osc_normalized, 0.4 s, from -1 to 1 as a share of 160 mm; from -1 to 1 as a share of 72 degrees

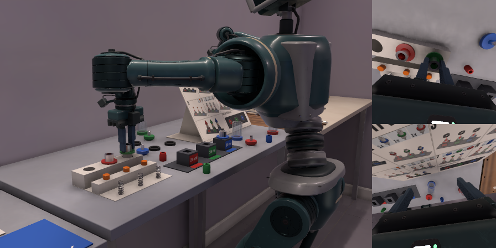R 419 -317 217, 0 0 -100, -1 -100 0, 110. L 423 255 77, 0 -1 -100, -1 -100 1, 26. Base. Camera -394 1053 406, 58 -78 -22, -80 -59 0

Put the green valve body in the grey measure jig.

[0.000, 0.000, 0.000, 0.000, 0.000, 0.000, -1.00, -0.089, -0.203, 0.274, 0.000, 0.000, 0.000, 1.00, 0.000, 0.000, 0.000]
